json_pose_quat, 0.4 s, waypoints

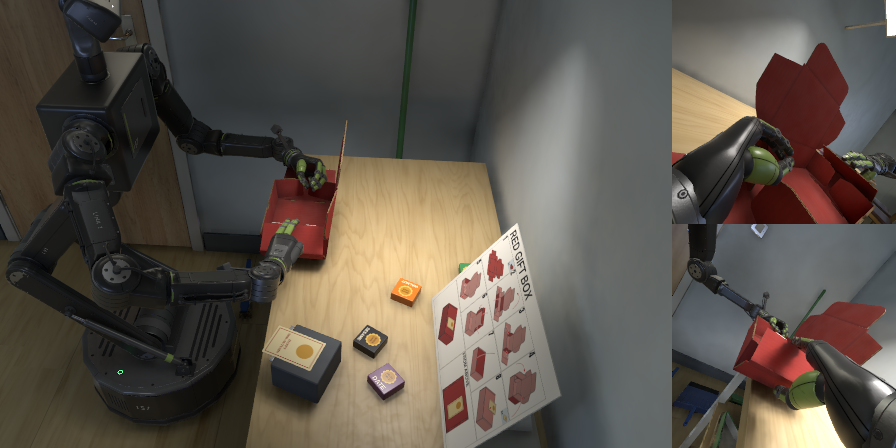R 480 -209 839, 10 53 -84, 16 83 54, 83, tips 15 39 124, 25 134 107, 4 139 114, -10 38 59, -21 38 55. L 518 61 851, 0 -99 -14, -96 4 -29, 0, tips 18 -44 122, 24 -58 125, 7 -60 125, -10 -41 65, -22 -40 59. Base. Camera 641 -1244 1888, -2 74 -67, 100 5 2
{"right": {"position": [0.480, -0.209, 0.839], "rotation": [0.023, 0.091, 0.956, 0.280], "gripper": 0.083, "thumb": [0.015, 0.039, 0.124], "index": [0.025, 0.134, 0.107], "middle": [0.004, 0.139, 0.114], "ring": [-0.010, 0.038, 0.059], "little": [-0.021, 0.038, 0.055]}, "left": {"position": [0.518, 0.061, 0.851], "rotation": [0.390, 0.447, -0.608, 0.528], "gripper": 0.000, "thumb": [0.018, -0.044, 0.122], "index": [0.024, -0.058, 0.125], "middle": [0.007, -0.060, 0.125], "ring": [-0.010, -0.041, 0.065], "little": [-0.022, -0.040, 0.059]}, "base": [0.000, 0.000, 0.000]}

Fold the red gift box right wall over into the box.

{"right": {"position": [0.482, -0.177, 0.834], "rotation": [0.022, 0.089, 0.955, 0.282], "gripper": 0.084, "thumb": [0.016, 0.040, 0.124], "index": [0.025, 0.136, 0.105], "middle": [0.004, 0.139, 0.115], "little": [-0.021, 0.038, 0.056]}, "left": {"position": [0.515, 0.059, 0.840], "rotation": [0.396, 0.449, -0.603, 0.528], "gripper": 0.007, "thumb": [0.015, -0.036, 0.124], "index": [0.024, -0.059, 0.125], "middle": [0.006, -0.059, 0.125], "little": [-0.021, -0.040, 0.059]}}
